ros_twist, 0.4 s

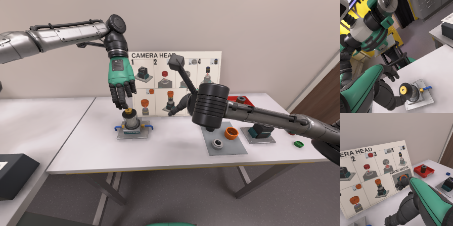R 479 -51 157, 44 46 -77, 71 -70 -1, 84, tips 15 -3 124, 24 96 125, 7 96 125, -10 40 66, -21 39 59. L 503 154 169, 2 0 -100, 98 18 2, 48, tips 19 -16 124, 24 -79 125, 5 -79 126, -10 -41 61, -21 -40 55. Base. Head -2 34. Camera 154 -3 428, 73 -2 -68, -3 -100 0

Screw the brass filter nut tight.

right_twist: {linear: {x: 0.000, y: 0.000, z: 0.000}, angular: {x: 0.00, y: 0.00, z: 0.00}}
right_gripper: {position: 0.084}
right_thumb: {thumb_x: 0.000, thumb_y: 0.000, thumb_z: 0.000}
right_index: {index_x: 0.000, index_y: 0.000, index_z: 0.000}
right_middle: {middle_x: 0.000, middle_y: 0.000, middle_z: 0.000}
right_ring: {ring_x: 0.000, ring_y: 0.000, ring_z: 0.000}
right_little: {little_x: 0.000, little_y: 0.000, little_z: 0.000}
left_twist: {linear: {x: -0.029, y: 0.126, z: 0.089}, angular: {x: -0.05, y: -0.41, z: 0.35}}
left_gripper: {position: 0.069}
left_thumb: {thumb_x: -0.002, thumb_y: 0.012, thumb_z: -0.001}
left_index: {index_x: -0.002, index_y: -0.010, index_z: 0.000}
left_middle: {middle_x: 0.002, middle_y: -0.010, middle_z: 0.000}
left_ring: {ring_x: 0.000, ring_y: 0.003, ring_z: 0.006}
left_little: {little_x: 0.003, little_y: 0.006, little_z: 0.006}
cmd_vel: {linear: {x: 0.000, y: 0.000}, angular: {z: 0.000}}
head: {pan: 0.00, tilt: 0.00}
